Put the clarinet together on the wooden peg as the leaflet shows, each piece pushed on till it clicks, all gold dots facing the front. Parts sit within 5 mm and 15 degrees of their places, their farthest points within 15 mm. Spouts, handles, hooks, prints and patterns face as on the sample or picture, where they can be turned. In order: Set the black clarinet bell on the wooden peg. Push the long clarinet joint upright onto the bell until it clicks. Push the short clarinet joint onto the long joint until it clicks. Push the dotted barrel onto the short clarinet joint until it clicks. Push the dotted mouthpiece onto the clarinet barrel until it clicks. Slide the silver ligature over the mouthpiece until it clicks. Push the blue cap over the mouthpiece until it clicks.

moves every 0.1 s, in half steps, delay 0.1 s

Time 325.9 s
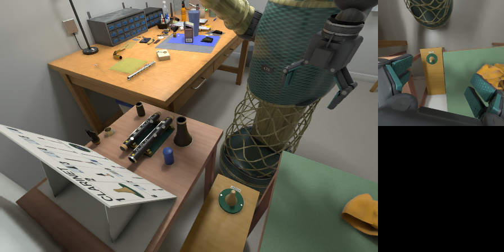C544 R578568350500600500562500422112e493502434

hold
B495500505
B482500515
B471499525
R510496504 B469499528
B478500519
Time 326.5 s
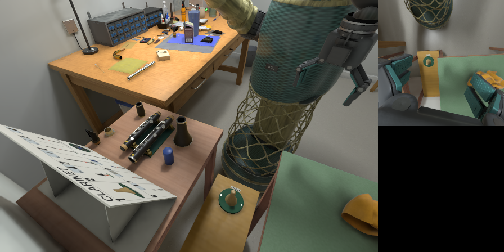C544 R592568353500600500566500425112e500503433

R492502497
hold
hold
hold
hold
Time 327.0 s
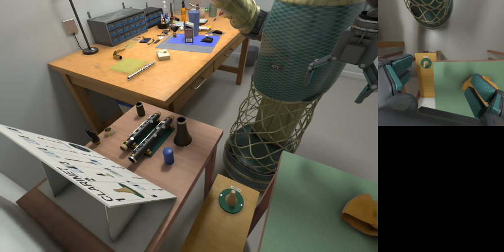C544 R597568354500600500568500427112e506502432

hold
hold
hold
R490500502500500500460
R473502503500502500460
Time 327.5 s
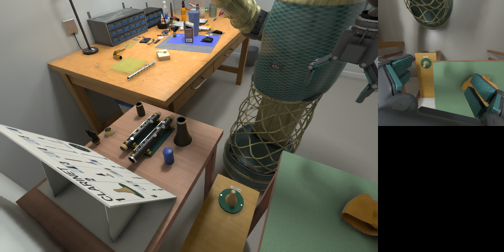C544 R597568354500600500568500427112e506502432

R448504504500508500460
R428506508500516500460
R411506511500524500480
R403506512500532500500
R401508511500536500500
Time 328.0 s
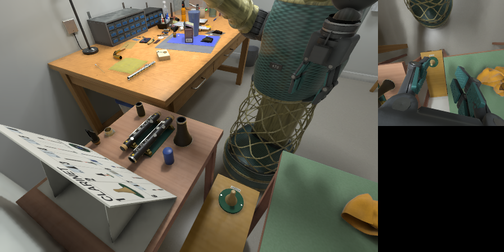C544 R579569356500600500557500418056e497504441

R402508508500536500500
R402508508501536502500
R401508511501534502500
R401510511500534500500
R401510511498536501500
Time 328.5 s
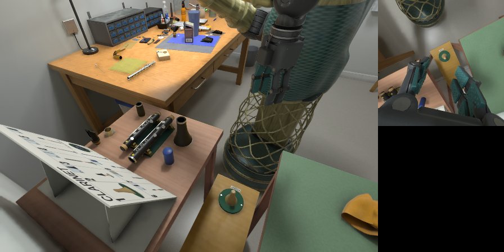C544 R551572359500600500526500404056e486506457

R402510510499536503500
R402512510501536502500
R402512508500536500500
R401516511500536500500
R402518510501534502500
